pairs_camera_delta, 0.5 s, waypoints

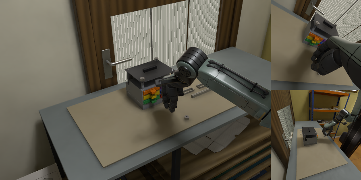R 131 59 953, 6 85 52, -19 -50 84, 7, tips 19 44 148, 31 70 150, 8 70 150, -13 51 68. Base. Camera 654, -6 -85 -53

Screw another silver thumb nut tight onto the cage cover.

position x=+3 y=-71 z=+25 rotation rx=-1.0 ry=-22.7 rz=-13.7 grip=-7 thumb thumb_x=+0 thumb_y=+13 thumb_z=-5 index index_x=-1 index_y=-7 index_z=-2 middle middle_x=-1 middle_y=-8 middle_z=-4 ring ring_x=+0 ring_y=+0 ring_z=+0 | base forward=+0 left=+0 turn_left=+0.0
